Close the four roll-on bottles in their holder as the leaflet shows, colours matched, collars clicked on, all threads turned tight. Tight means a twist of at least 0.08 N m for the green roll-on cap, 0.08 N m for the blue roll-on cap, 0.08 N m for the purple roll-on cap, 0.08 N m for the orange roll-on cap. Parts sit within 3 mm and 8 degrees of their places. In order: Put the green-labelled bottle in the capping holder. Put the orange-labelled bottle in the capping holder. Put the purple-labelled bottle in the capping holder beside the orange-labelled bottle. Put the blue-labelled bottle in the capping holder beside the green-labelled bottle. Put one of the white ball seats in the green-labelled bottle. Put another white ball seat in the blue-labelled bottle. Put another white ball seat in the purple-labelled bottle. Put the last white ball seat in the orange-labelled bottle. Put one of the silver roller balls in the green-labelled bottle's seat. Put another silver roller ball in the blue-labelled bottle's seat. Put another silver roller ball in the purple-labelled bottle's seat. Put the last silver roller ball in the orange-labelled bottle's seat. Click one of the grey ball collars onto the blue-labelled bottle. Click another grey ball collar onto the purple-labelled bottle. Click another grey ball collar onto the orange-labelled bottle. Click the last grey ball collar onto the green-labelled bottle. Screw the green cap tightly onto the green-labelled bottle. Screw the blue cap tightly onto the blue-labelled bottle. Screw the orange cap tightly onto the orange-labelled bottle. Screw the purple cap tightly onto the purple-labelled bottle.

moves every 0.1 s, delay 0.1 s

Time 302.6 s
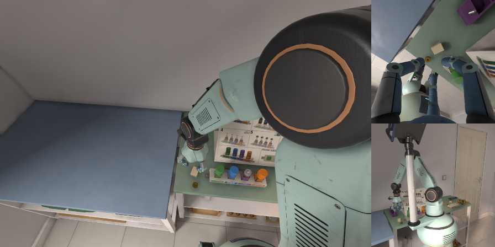C552 R509657323500600500599500514040t500471647i525514646m476514647e534522280

hold
hold
hold
hold
hold
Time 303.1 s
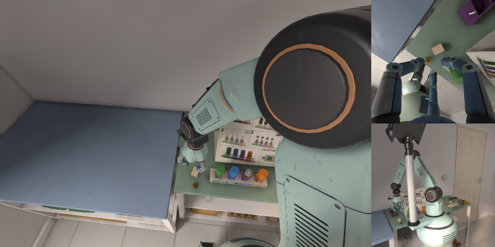C552 R509657323500600500599500514040t500471647i525514646m476514647e534522280

hold
R502501510500495500500t500495500i504503500m495503500
R503503520500489500500
R503504524501481500500
R503503524502474500500
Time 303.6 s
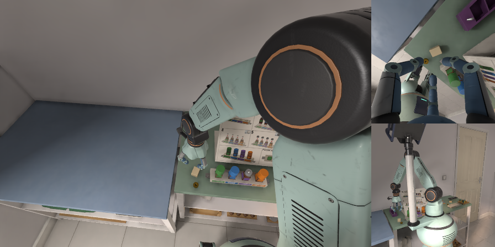C552 R509657327500600500598500522047t500468647i527515646m473516647e534524282

R504503525502471500500
R504504527501470500500
R504504529501470500500
R504504529502471500500
R504504529502471500500
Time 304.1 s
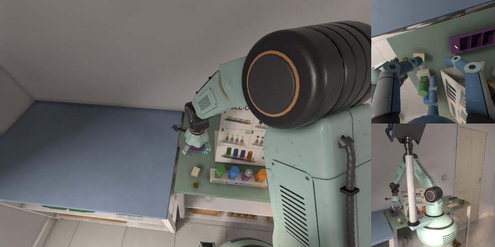C552 R511659342499600502573499569051t500467647i529517646m471517647e534529290

R504504529502470499500
R504504529502470499500
R504503529502470499500
R504503529502470499500
R504504528502471499500
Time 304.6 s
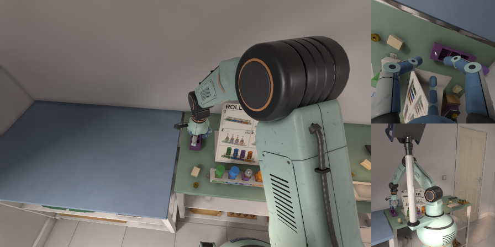C552 R513661358499600505524495597051t500467647i529517646m471517647e535537298

R504504529503471499500
R504504529503470499500
R505504529502470498500
R504504529502470498500
R504504529502470498500
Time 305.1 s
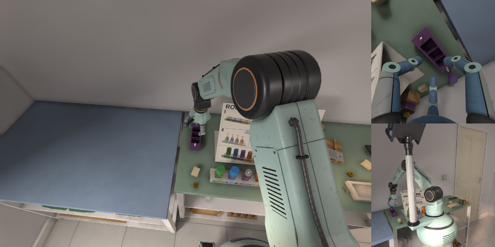C552 R516663374498600508467492594051t500467647i529517646m471517647e536545305

R504504529502471498500
R504504529503471498500
R504504528503471498500
R504504528502470497500
R504504529502470497500
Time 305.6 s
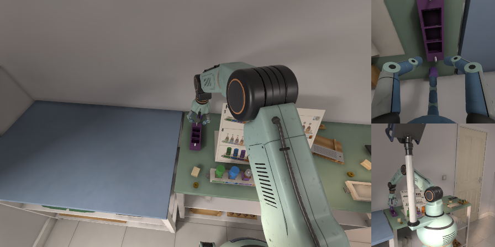C552 R518665390498599510421492561051t500467647i529517646m471517647e537556313

R504505530503470497500
R504506528503471497500
R504506525503471497500
R503507522502473497500
R502512518502482498500
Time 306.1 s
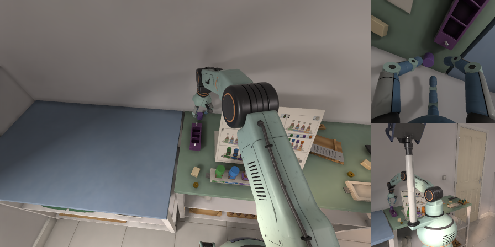C552 R520668406497599513400496509051t500467647i529517646m471517647e538572319

R502516514501491499500
R501511508
hold
R500499500501500500500
hold
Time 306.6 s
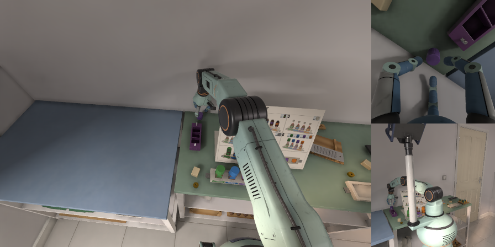C552 R521673412497599513400499491051t500467647i529517646m471517647e538584322

R500500500
R500502500
R501509500
R501516501
R501518501
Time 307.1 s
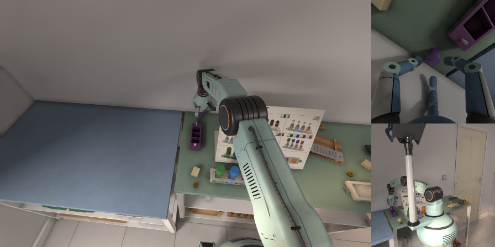C552 R521675412497599514400499491051t500467647i529517646m471517647e538584323

R500516500
R500509500
hold
hold
Rt500506500i496498500m505497500
hold
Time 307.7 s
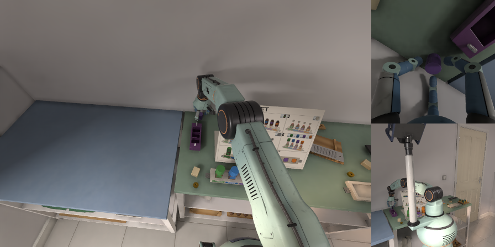C552 R521681412497599514400499491051t500467647i529517646m471517647e538589323

Rt500506500i496498500
Rt500506500i496498500m505497500
Rt500506500i496498500m505497500
Rt500506500i496497500m505497500
Rt500506500i496497500m505497500
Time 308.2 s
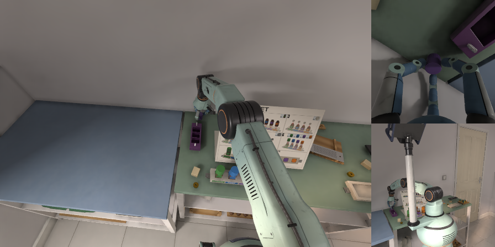C552 R521681412497599514400499491035t500476647i523514646m478513647e538589323

Rt500501499i500499500m502499499
Rt500504498i495497498m506497497
Rt500507496i491495496m510494495
R500497500m509495496
R500491500
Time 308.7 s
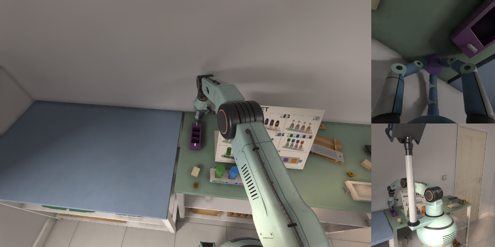C552 R521681412497599514400499491031t500478646i522513647m480512646e538589323

R500485500t500506498
R500482500
R500486500
R500493500
hold
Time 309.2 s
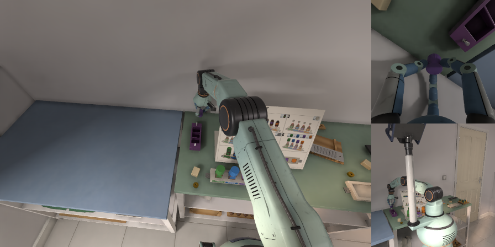C552 R521674412497599514400499491030t500479646i522513646m480512646e538584323

R500500500
hold
R499494498
R496482494
R490476483500499500500
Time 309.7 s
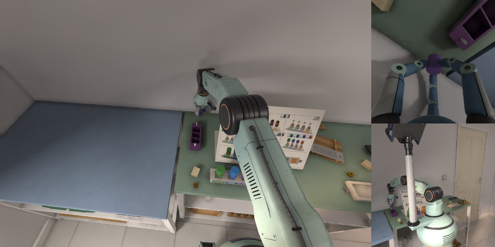C552 R521672411497599514400499491030t500479646i522513646m480512646e538583322

R482478470500496500500
R477482461499494500500
R476486456499493500500
R481488455499493500500
R487489453499493500500
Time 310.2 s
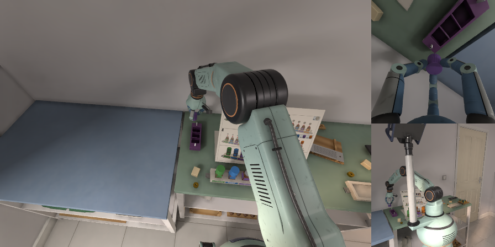C552 R510661393496599514402499482030t500479646i522513646m480512646e534558313

R496490451499493500500
R506491451499493500500
R514492453499493500500
R519493454499493500500
R522493454499493500500
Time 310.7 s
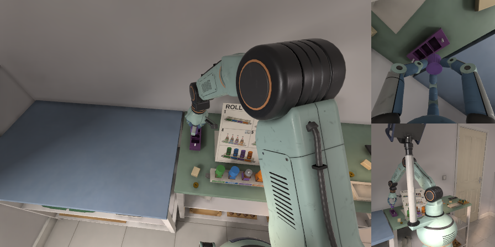C552 R512656366494599513405499469030t500479646i522513646m480512646e536537298

R523493455499493500500
R523493456499493500500
R525493456499493500500
R529493459499493499500
R533492462499493499500
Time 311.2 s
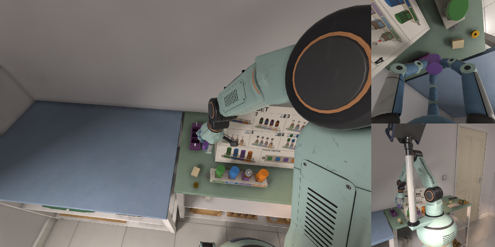C552 R526653341492599512410499456030t500479646i522513646m480512646e544523284

R537492467499493500500
R541493473499493500500
R545493477499493500500
R545492480499493500500
R546494481499493500500i490495496m507495497
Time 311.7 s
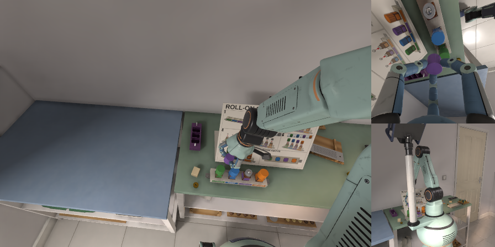C552 R548648325491599511417498444030t500479646i522513646m480512646e554515271

R546497483500493500500
R538504486500495499500
R524513491
R512514496
hold
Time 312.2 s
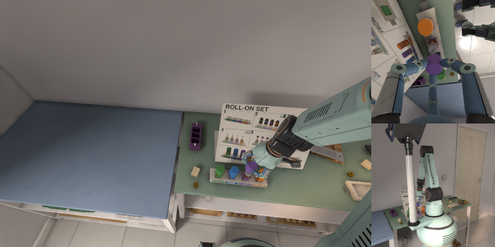C552 R567651318490599510422498438030t500479646i521513646m480511646e562514267

Ri491495496m508497497
R500500500
hold
R501504501
R502509502499500499500
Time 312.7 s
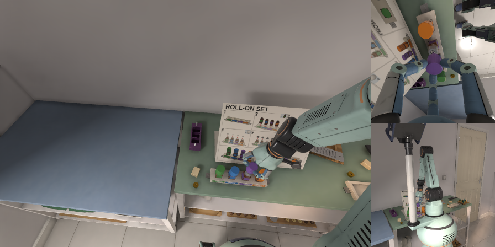C552 R568651318490599510422499438030t500479646i521513646m480511646e562514269

R502513503498500498500
R502514503498500498500
R502512502
R501509501499500499500
R501508500
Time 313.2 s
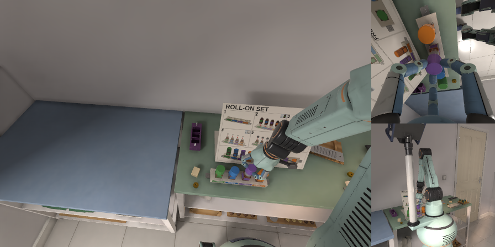C552 R569658319493599507422499438030t500479646i521513646m480511646e564518276

R500509500
R500510500
R500511500
R500509500
R500508499
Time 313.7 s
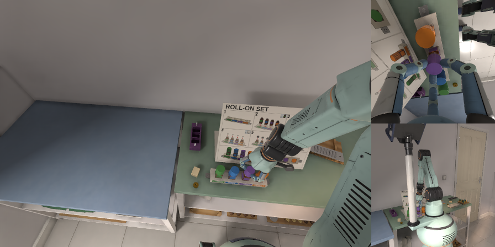C552 R569663319493600507422499437030t500479646i521513646m480511646e565521281

R500505500
R500502500
Ri492494496
hold
hold
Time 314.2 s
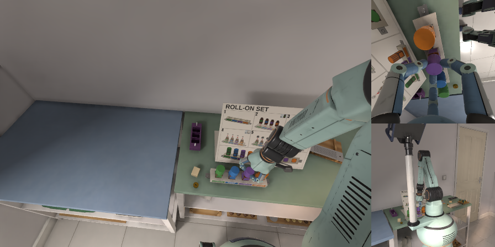C552 R569665319493600507422499437031t500478647i522513646m479512647e565522283

Rt500503499i496497499m504498499
Rt500500501i499500500m500500501
Rt500498500i502501500m498501500
Rt500496500i503502500m496502500
Rt500490499i508504500m492505499
Rt500490500i508504501
Rt500493500i504502500m495503500
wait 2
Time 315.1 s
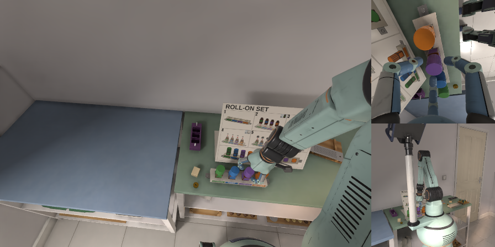C552 R569665319493600507422499438050t500467647i528517646m471516647e565522283

hold
R500499500500493499500
R500498500499487498500
R499498500498485497500
R499498500498485497500
R499498500498485497500
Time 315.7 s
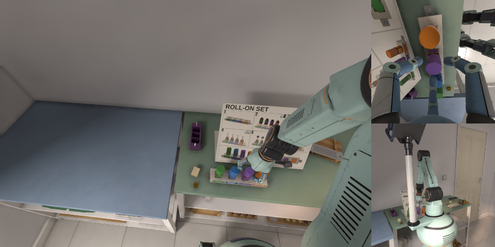C552 R569665319496600504435500424050t500467647i528517646m471516647e564522283

R500499500498486497500
R500501500498486498500
R500502500498486498500
R500502500499491499500
hold
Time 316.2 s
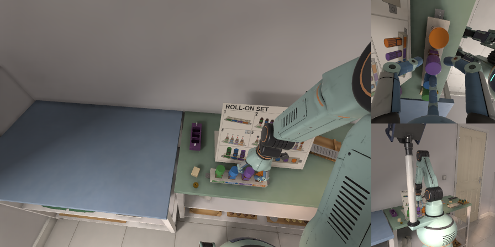C552 R569665319500600500455500410050t500467647i528517646m471516647e563523283

hold
Rt500505500i496498500m504498500
hold
Rt500505500m504497500
Rt500505500i497498500m504497500
Rt500505500i497498500m504497500
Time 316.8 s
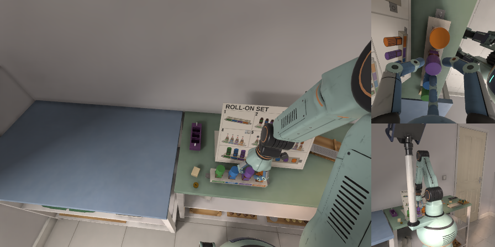C552 R569665319500600500457500410042t500472647i525515646m475515647e563523284

Rt500505500i497498500m505498500
Rt500505500i497498500m505498500
Rt500505500i497498500m505498500
Rt500499500i496498501m500500499
Rt500503499i497498499m505497498
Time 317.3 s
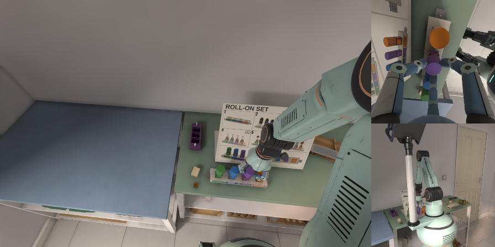C552 R569665319500600500457500410032t500478647i522513647m479512647e563523284

Rt500506497i493496497m509494496
Rt500506497i496497497m507496497
Rt500505498i495498498
hold
hold
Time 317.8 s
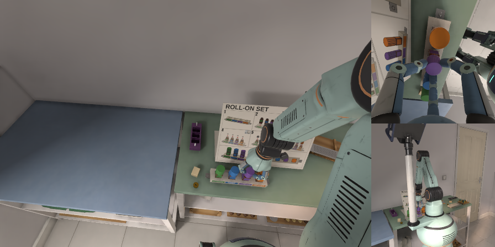C552 R569665319500600500457500410031t500478646i521512646m480512647e563523284

R500500500500523500500t500508497i491495496m509494496
R500501500500546499500t500509496i489494495m511493495
R500501500500554499500t500510496i488493494m512492494
R499500500500555500500t500511496i487493494m514491494
R500500500500555500500t500512495i485492493m515490493
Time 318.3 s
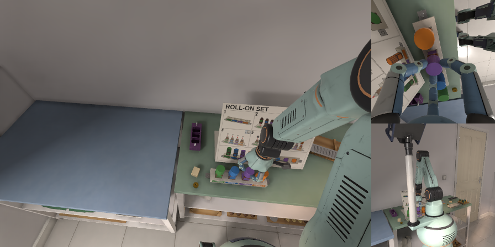C552 R569665319500600500416500445029t500479646i521512646m480512646e563523284

R500500500499554500500m516490493
R500500500499555500500m516490492
R500500500500555499500
R500500500500555499500
R500500500500556500500
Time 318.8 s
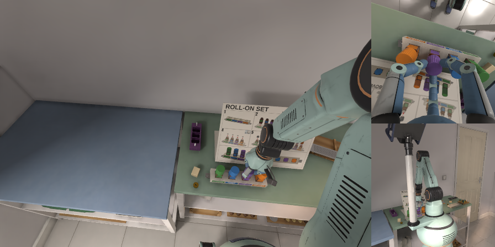C552 R569665319500600500410500545029t500479646i521512646m481511646e563523284

R500500500500555500500
R500500500500554500500
R499500500500554500500
R500500500500555500500
R500500500500556500500
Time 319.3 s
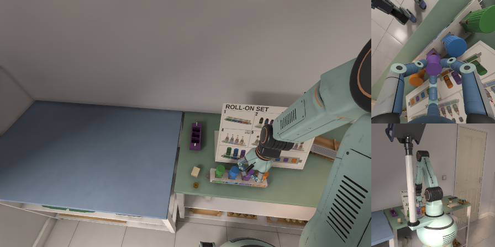C552 R568665319500600500494500600029t500479646i521512646m481511646e563523284

R500500500500556500500
R500500500500555499500
R500500500500555499500
R500500501500555500500
R500500501500555500500
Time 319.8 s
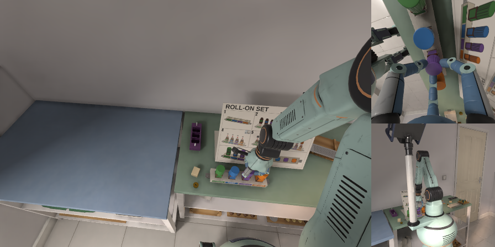C552 R569666319501600500583499555029t500479646i521512646m481511646e562523284

R500500500500555499500
R500501500500555499500
R500501500500555500500
R500500500500554500500
R501500500500555499500
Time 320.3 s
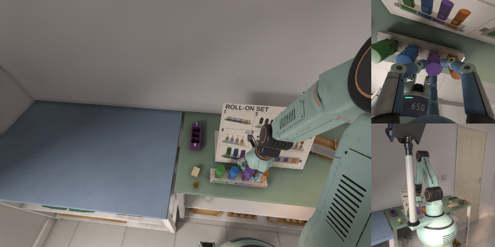C552 R568666319500600500589500455029t500479646i521512646m481511646e563523285

R500500500500554499500
R500500499500555499500i484492492
R500500499500550499500
R500500500500532500500
R500500500500510500500
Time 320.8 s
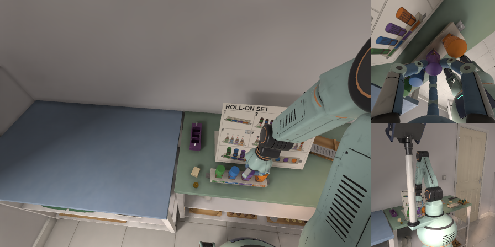C552 R568666319500600500508500400029t500479646i521512646m481511646e563523284

Rt500510496i487493494m513492494
R500500500t500508496i489495495m511494495
Rt500506498i492496497m508495497
Rt500502499i497499499m503498499
Rt500499500i501500500m499500500
Rt500497500i503502500m498502500
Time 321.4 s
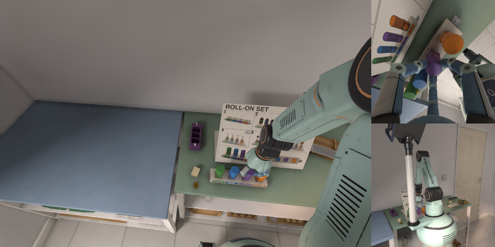C552 R568666319500600500499500400030t500478646i521512646m480511647e563523285

Rt500496500i504502500m497502500
hold
Ri501500500
Rt500498500m498501500
R500499500500497500500t500498500i500500501
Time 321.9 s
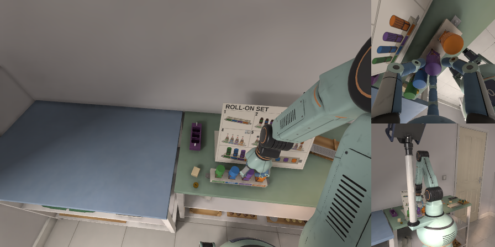C552 R568666319500600500499500400038t500474646i525514646m477513647e563523285

R500497500500477500500
R500495500500456500500
R500496500500446501500
R500498500500444501500
R500500500500445500500
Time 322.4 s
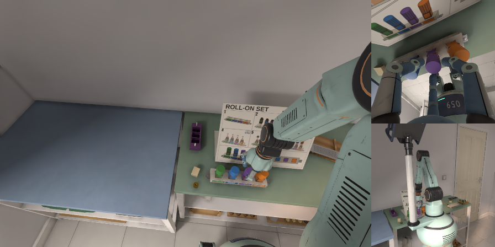C552 R568664319500600500561500421041t500472646i525514647m475514647e562522283

R500500500500446500500
R500500500500445501500
R500500500500445501500
R500500500500444501500
R500500500500444500500
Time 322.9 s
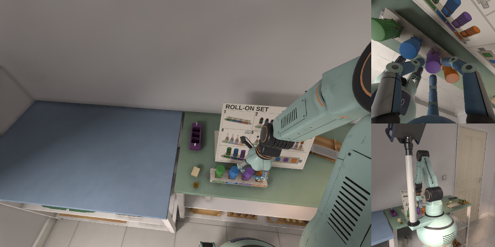C552 R568664319500600500599500513041t500472646i525514647m475514647e562522283

R500500500500445500500
R500500500500445501500
R500500500500445501500
R500500500500445501500
R500500500500445501500
